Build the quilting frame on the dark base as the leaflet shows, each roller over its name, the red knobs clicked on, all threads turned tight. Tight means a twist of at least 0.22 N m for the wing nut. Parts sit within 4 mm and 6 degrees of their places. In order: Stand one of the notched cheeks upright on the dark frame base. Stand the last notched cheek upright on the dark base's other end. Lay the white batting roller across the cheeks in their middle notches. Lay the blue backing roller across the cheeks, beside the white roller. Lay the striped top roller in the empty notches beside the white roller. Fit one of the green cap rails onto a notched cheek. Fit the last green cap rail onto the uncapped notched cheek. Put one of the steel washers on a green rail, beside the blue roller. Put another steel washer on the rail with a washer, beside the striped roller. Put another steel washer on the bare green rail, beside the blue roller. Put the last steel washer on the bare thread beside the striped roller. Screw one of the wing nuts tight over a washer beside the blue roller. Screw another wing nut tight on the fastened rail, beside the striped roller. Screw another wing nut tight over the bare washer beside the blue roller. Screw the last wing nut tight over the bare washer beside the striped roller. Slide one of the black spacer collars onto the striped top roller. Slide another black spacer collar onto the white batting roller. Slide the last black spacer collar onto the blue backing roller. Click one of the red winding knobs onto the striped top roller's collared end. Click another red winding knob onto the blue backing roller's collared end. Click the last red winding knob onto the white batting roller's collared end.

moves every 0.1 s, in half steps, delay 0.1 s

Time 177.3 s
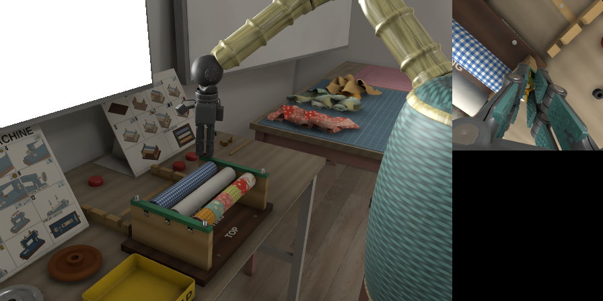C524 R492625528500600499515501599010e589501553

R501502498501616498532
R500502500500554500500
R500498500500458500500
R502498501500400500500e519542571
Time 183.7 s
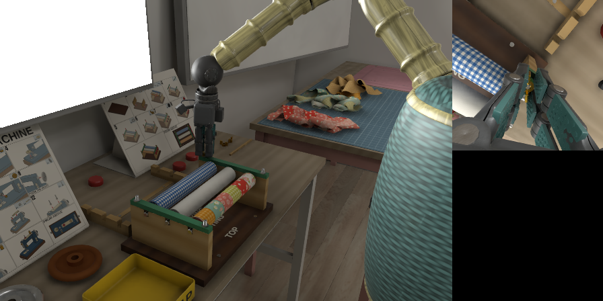C524 R492626528500600500539500592010e588498548

R500502500500586500532e482468443
R501502498501498498500
R500500500501418498500e513536556
R498500503500386500500
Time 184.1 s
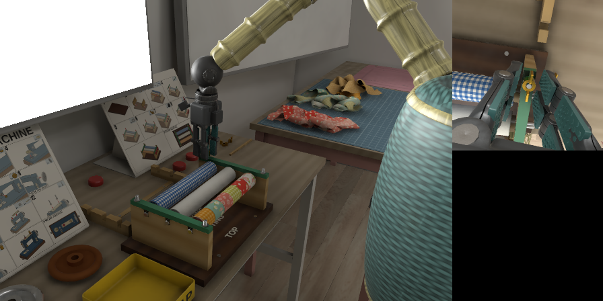C524 R492626528500600500545500589043e587497547

R499498502500384500500e519552571
R499498497500386500500
R501500498500388500500e514552559
R500500500500388500500
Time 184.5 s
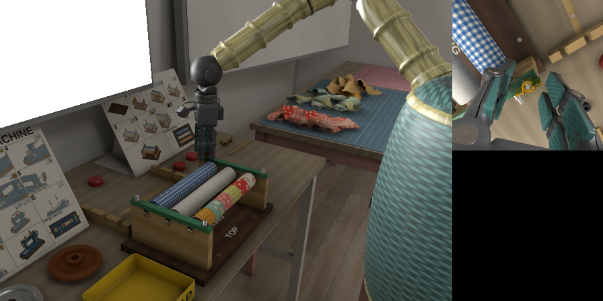C524 R492626528501600500460500592042e591509561

R499500502500388500500e510550550
R498500499500390500500
R500500500500392500500e509546540
R500500500500396500500
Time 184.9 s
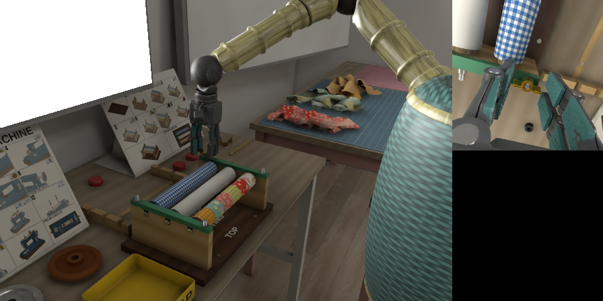C524 R492626528501600500405501531042e593519571

R501500498500394500500e507544532
R501500498500394500500
R500500500500394500500e505540526
R500500500500436500466
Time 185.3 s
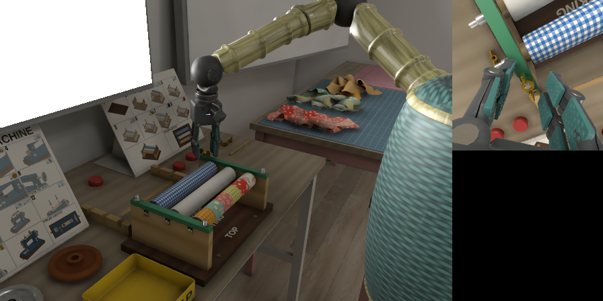C524 R492626528501600500412500452042e594528577

R498500499499520502500
R499500497500584500500e498468480
R499498497500606500500
R500500500500608500500e496460472
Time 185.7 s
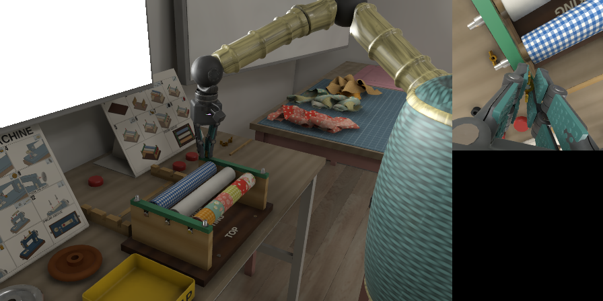C524 R492626528500600500400500493011e593523574

R500500500500606500500
R500500500500606500496e494458466
R501500498500608500504
R501500498500612500500e490452457
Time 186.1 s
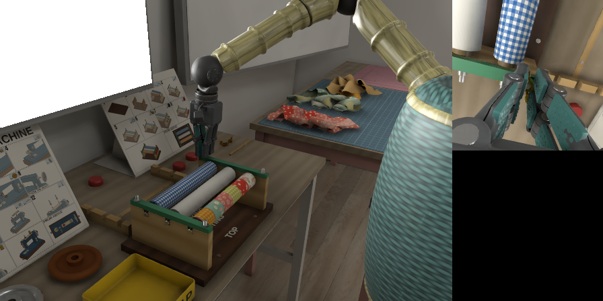C524 R492626528500600500427500568011e592514567

R501500498500612500500
R501500498498612499500e486452448
R501502498498614499500
R501502498501616498500e482450436
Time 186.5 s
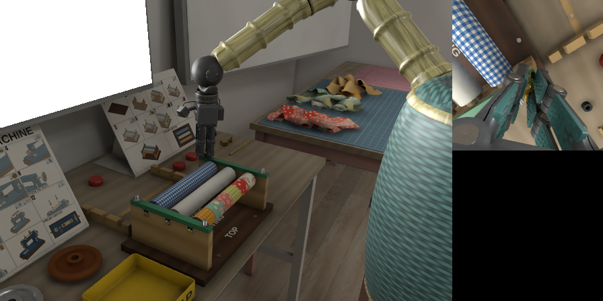C524 R492626528499600499504501600010e590503555

R501502498501616498500
R501502498501614498532
R501502498501554498500
R500502500501460498500e507522532
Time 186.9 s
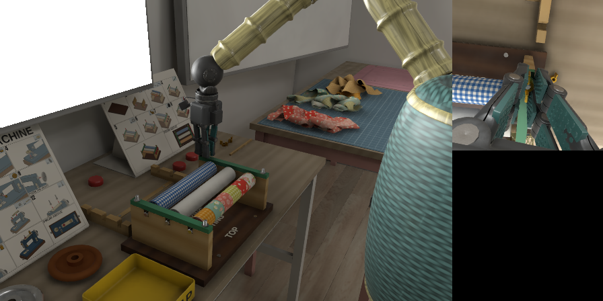C524 R492626527500600500568500573025e586494542

R501500503500400500500
R501500503500384500500
R499498497500384500500e517554570
R498498496500386500500
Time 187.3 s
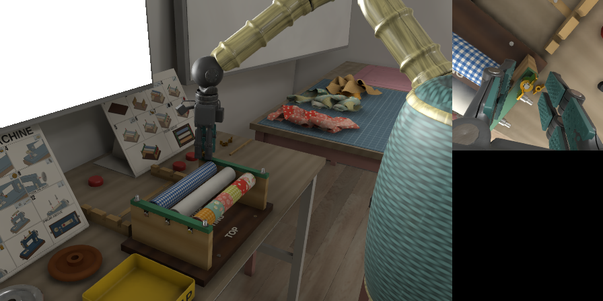C524 R492626527500600500493500600043e590505557

R501500503500388500500e513552556
R502500501500388500500
R498500499500390500500e509550544
R498500499500392500500
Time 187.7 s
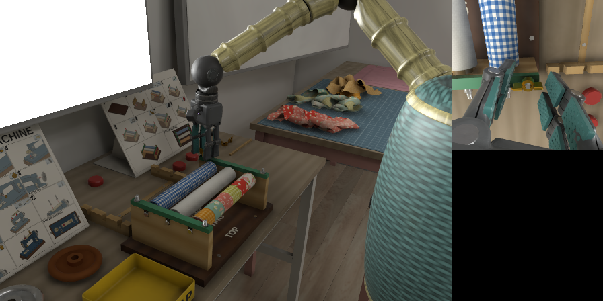C524 R492626528500600500420500560043e592516568

R500500500500394500500e508546537
R501498498500394500500
R501500498500394500500e505542531
R498500499500394500500
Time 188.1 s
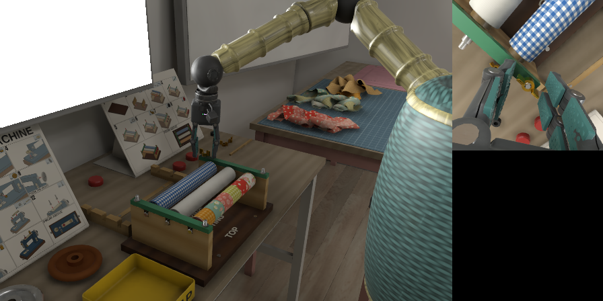C524 R492626528501600500401500483043e593525575

R498500499500396500500e505538524
R500500500500430500500
R500500500500474500500
hold
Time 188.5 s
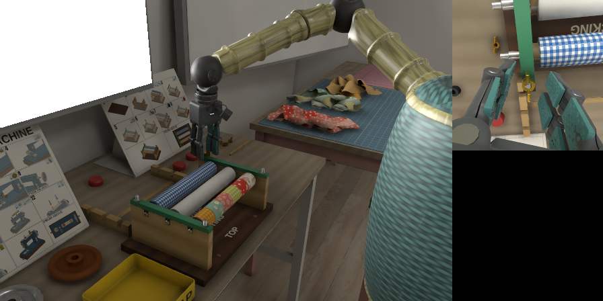C524 R492626528501600500423500436043e594531579

hold
R500500500500544500466
R501500498500586500500e498470483
R501500498500600500500
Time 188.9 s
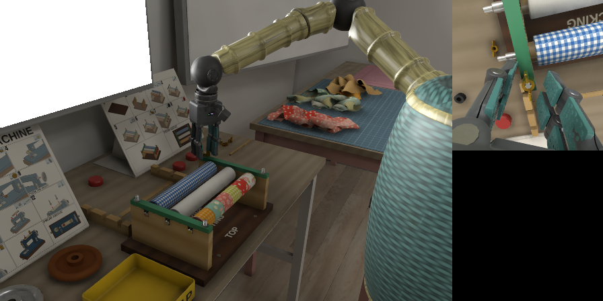C524 R492626528501600500407500464018e593527577

R500500500500602500500e497464477
R500500500500602500496
R500500500500602500500e494462471
R500502500500600500500
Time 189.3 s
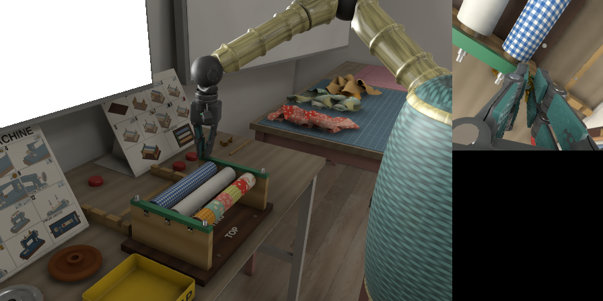C524 R492626528500600500408500540010e593519571

R500502500500600500504e493458464
R500502500501602498500
R500502500501602498500e488458456
R500502500500600500500
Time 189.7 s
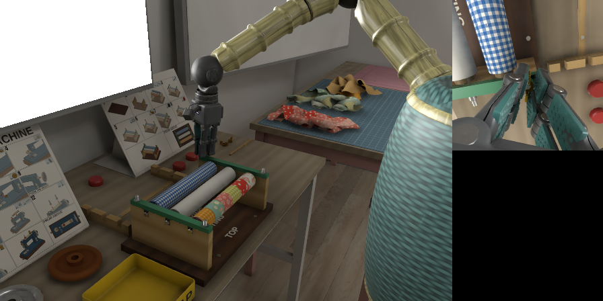C524 R492626528500600500462500593010e591510562

R500502500500602500500e485456450
R501502498501602498500
R501502498501598498500e483458442
R500502500501582498500
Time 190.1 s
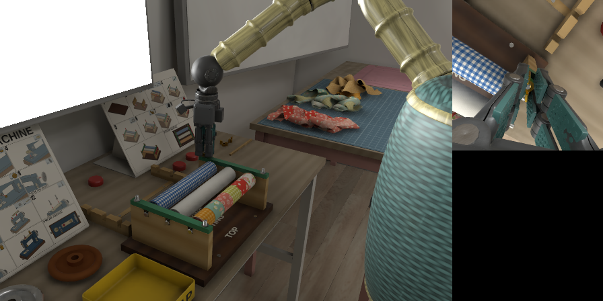C524 R492626528500600500537500593010e588500551

R500502500500564500500
R500502500500556500500
R500502500501552498500e487482467
R500500500500490500500
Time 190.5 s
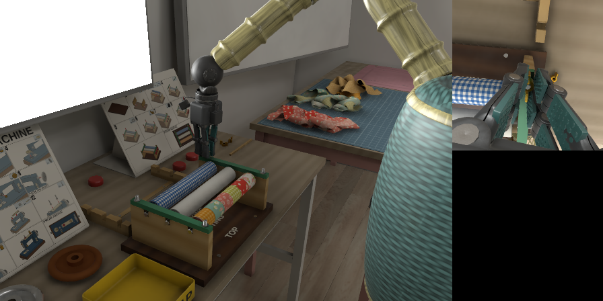C524 R492626528500600500570500571011e587495544

hold
hold
hold
hold
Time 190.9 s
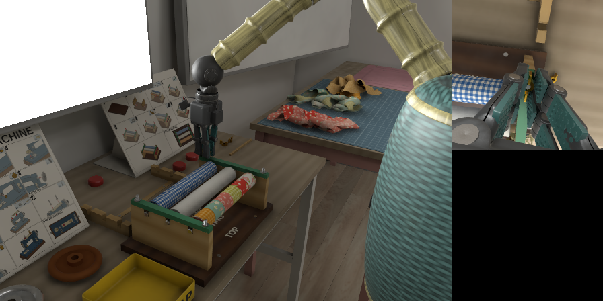C524 R492626528500600500564501577011e587496545

hold
R500500500500498500519
hold
hold
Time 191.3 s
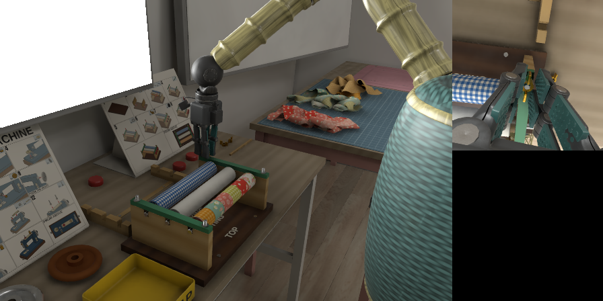C524 R492626528500600500564500577030e587496545

R500498500500500500500
R500496500
R500482500
R501466503500496500500
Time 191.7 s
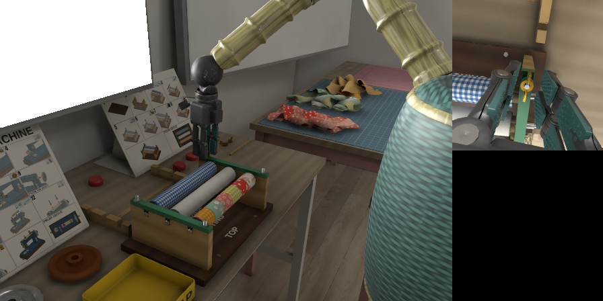C524 R492624528500600500564500577030e588495545

R506454522500486500500
R513456545500476500504
R518474573500464500500
R518494592500454500500e546538571
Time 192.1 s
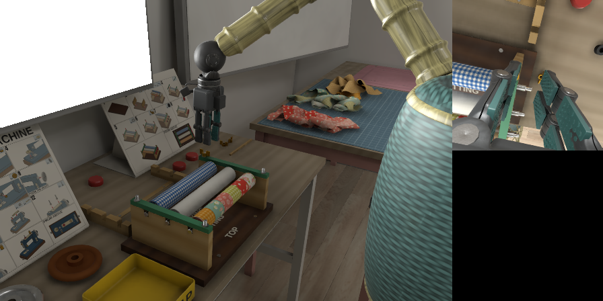C524 R494616538500600500549501587030e596496552

R516512604500450500500e542552578
R514524610500448500500e536558577
R513528609502448501500e533558570
R514528608502448501500e533558563
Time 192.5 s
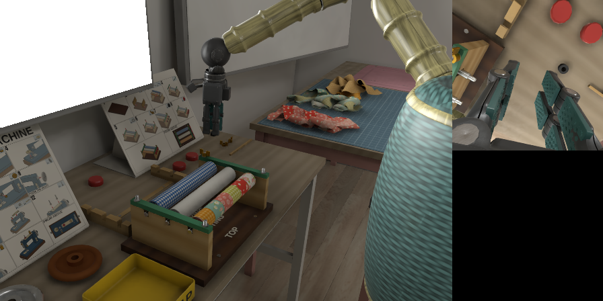C524 R498620561500600499511501599034e605508569

R515530609502448501500e531560558
R516534607503448499500e529560554
R517538605503448499500
R518540603502448501500
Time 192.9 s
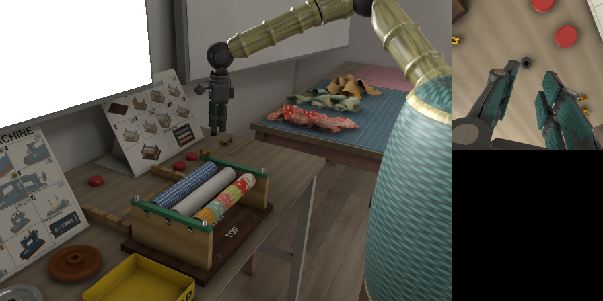C524 R501628586500600499471501596034e611522581

R521540603502448501500
R523540604502446501500e526562538
R526540603502446501500e523562536
R528542602502448501500e521556531
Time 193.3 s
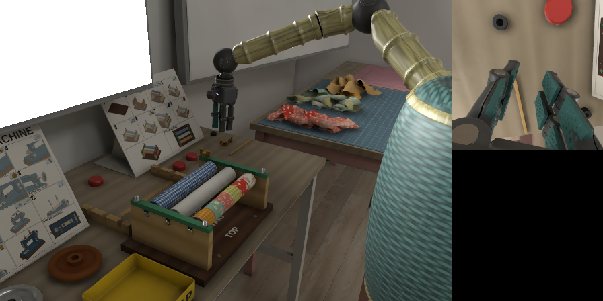C524 R506636606500600499440501580034e616532588

R527536597502450501500e519552527
R526534590503452499500e515550522
R523530576503460499500
R517528558502468501500
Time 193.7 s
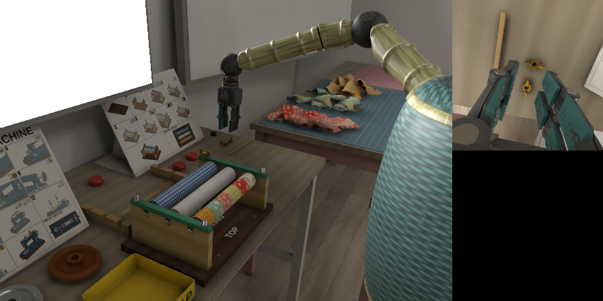C524 R513645629500600499413501550034e620546595

R509526533502480501500
R503530511
R500518500
hold
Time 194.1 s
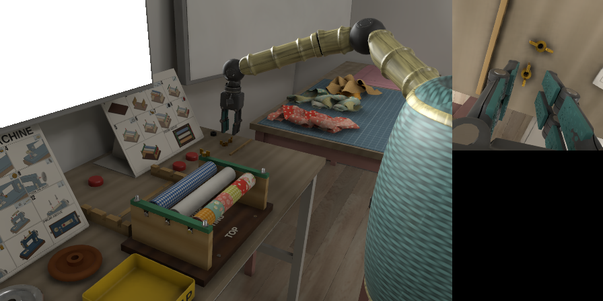C524 R514651633500600499409501542034e620549596

hold
hold
R499510497500498500492
R501522498
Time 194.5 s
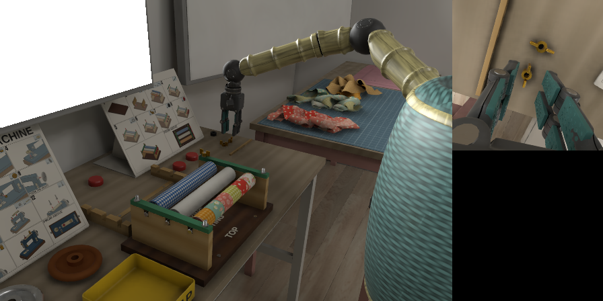C524 R514652633500600500409500541033e620550596

R501528498
R501526498
R499524497e500516504
R499520497
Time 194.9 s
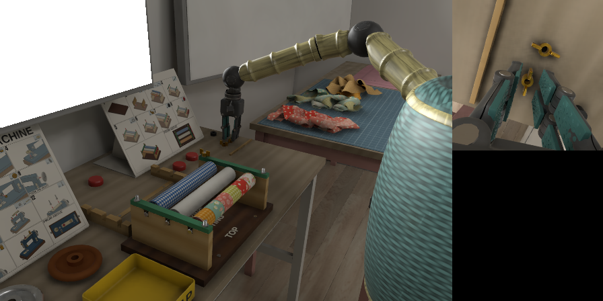C524 R514658633500600500409500541026e619553597

R500512500
hold
hold
R499498497500500500482
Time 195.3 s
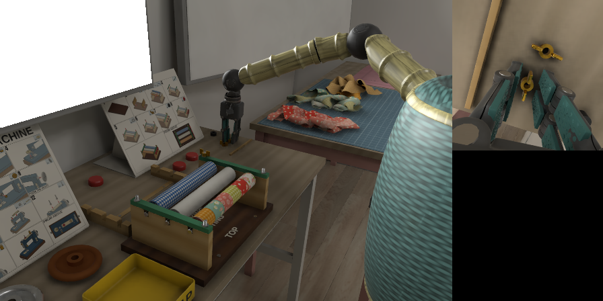C524 R514659633500600500409500541026e618554597

hold
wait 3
R500498500500500500496
hold
hold
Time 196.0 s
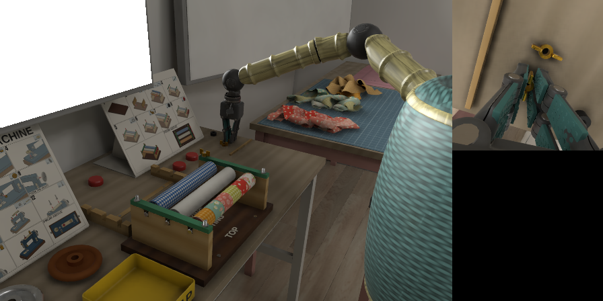C524 R514659633500600499409500541011e618554597

hold
R501482498
R501464494500498500500
R507450476500492500500
R515446455500484500500
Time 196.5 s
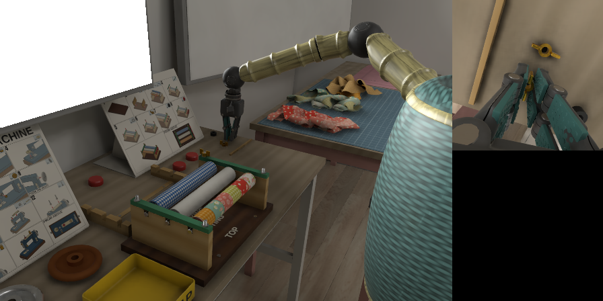C524 R515654632500600499408500540011e621550596

R521446431500476500500e546464497
R524448415500470500500e550466497
R522454402500464500500e544468496
R522462395499462497500e538472494
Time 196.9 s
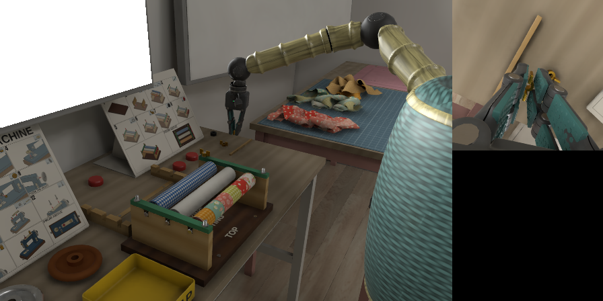C524 R519643616499600500402499521011e631542595

R521472389499462497500e531478495
R520478391498462499500
R520478391498460499500
R518478390498460499500
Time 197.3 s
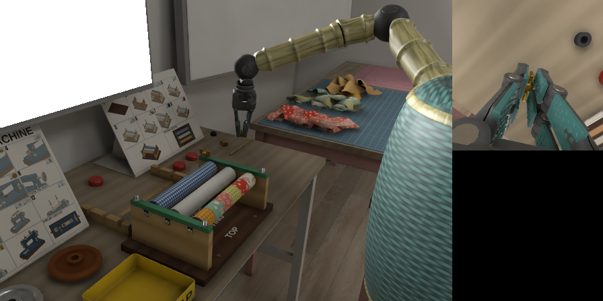C524 R524637593500600500400500492011e637536594

R518476390498460499500e508484493
R518476390498458499500e506486494
R520474391498456499500e501486494
R520472391498454499500
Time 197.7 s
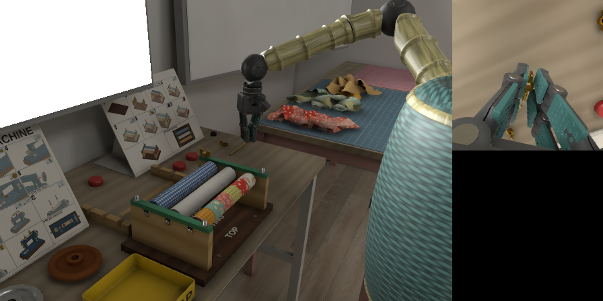C524 R528632569500600500408500461011e639532592

R521468392498452499500
R520466394500452500500
R523466393498450499500e488480488
R523464393499448497500e484482488
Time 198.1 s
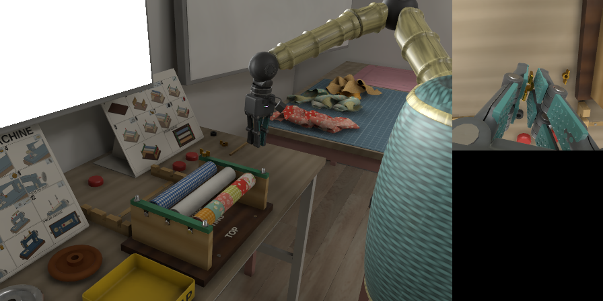C524 R533624545499600501428500431011e637527589

R522464395498448499500e480480486
R522464395498448499500e477476484
R522472399498452499500e470478485
R520484403498454499500e462482485
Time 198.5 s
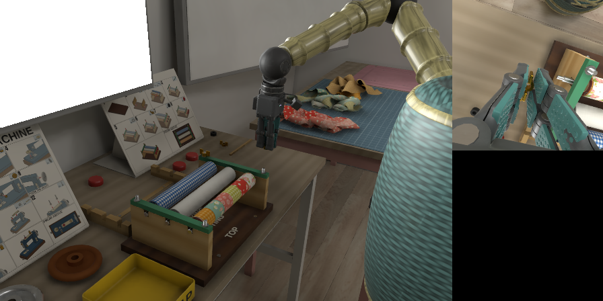C524 R538617523500600500460500409011e632521586

R515496414498462499500e460488486
R514508429498472499500
R509514452498480499500
R504514470498488499500
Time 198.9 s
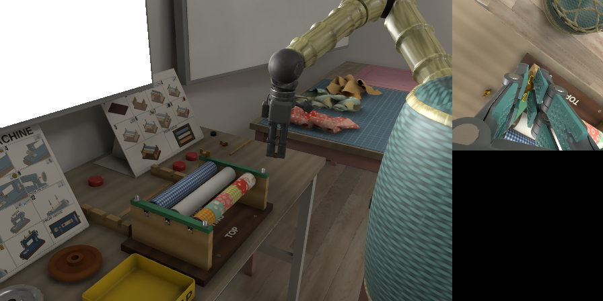C524 R542617506500600500484500401011e624519583

R502510485
R500504496500498500500
hold
hold
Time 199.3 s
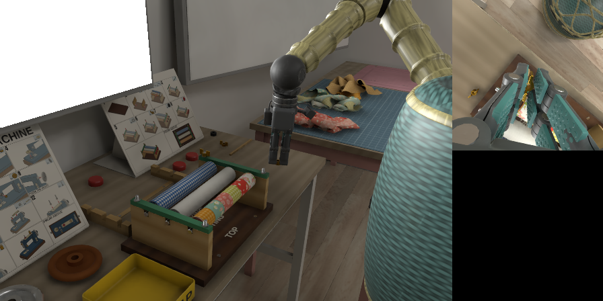C524 R542618503500600500488500401011e622519582

R488502500
R476504502
R464506502
R460508505
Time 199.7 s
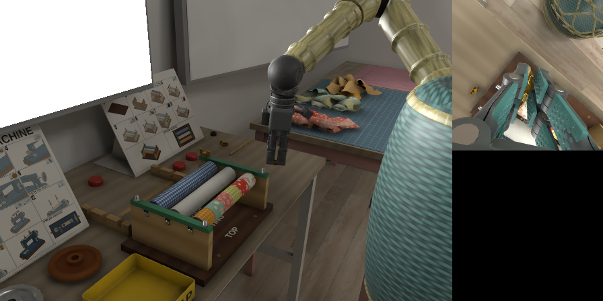C524 R539619504500600500488500401011e618519581

R470510503
R485512503499500502500
R493508500
R498502499
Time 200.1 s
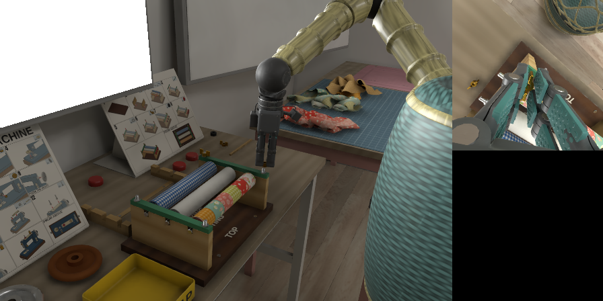C524 R533621504500600500488500401011e615520581

Re498506503
hold
hold
hold
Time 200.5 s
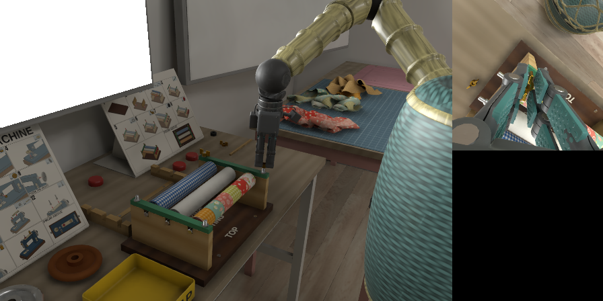C524 R533621504500600500488500401011e615521582

R500504500
R500508500
R500510500
R498508499
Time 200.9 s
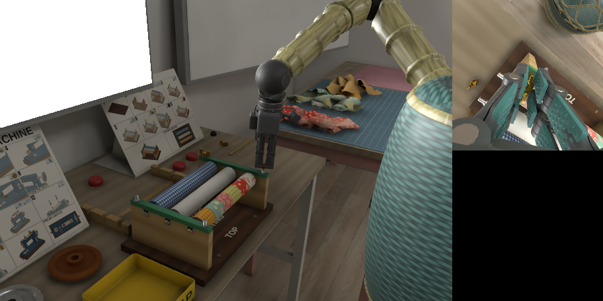C524 R533623504500600500488500401011e614521582

R499508497
R500510500
R500510500
R500500500
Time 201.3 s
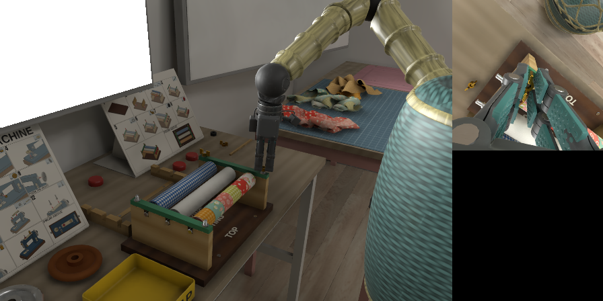C524 R533624504500600499488499401011e613522582

hold
hold
hold
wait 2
R500500500500508500500
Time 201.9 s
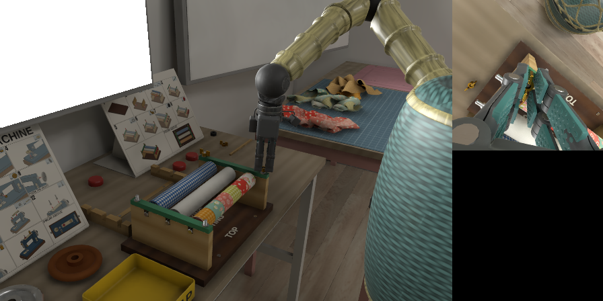C524 R533624504500600499488499401011e614522582

R500500500500546500500
R502500501501584498500e499466478
R500500500501602498500
R500500500500604500500e499456469
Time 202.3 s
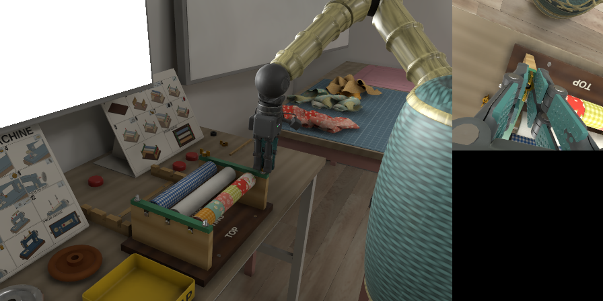C524 R533624504500600500439500421011e613515578

R501500498500606500500
R502500501500604500500e499454462
R503500499500604500500
R501500498500604500500e496452456
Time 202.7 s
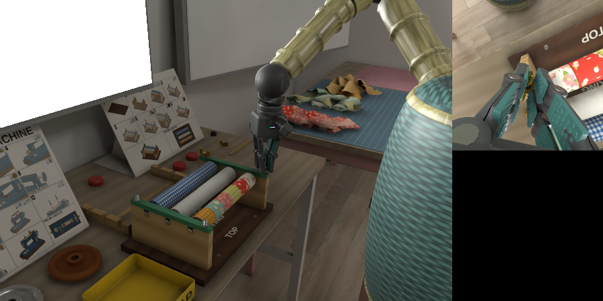C524 R533624504500600500401500489011e613505569

R501500498501606498500
R501502498501606498500e494448448
R503502499500606500500
R502502501500604500500
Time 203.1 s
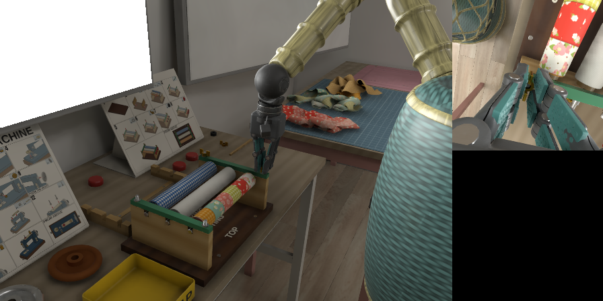C524 R533624504500600500423500564011e612494558

R503502499500604500500
R501502498500606500500e487446423
R503502499501606498500
R503502499499604497500
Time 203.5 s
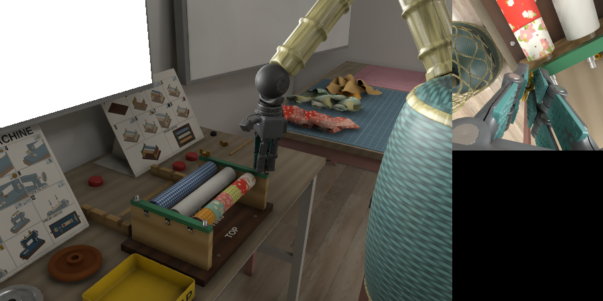C524 R533624504500600500493500600011e610482541

R501502498500604500500e482456411
R503502499500590500531
R503502499500510500500
R500502500501426498500
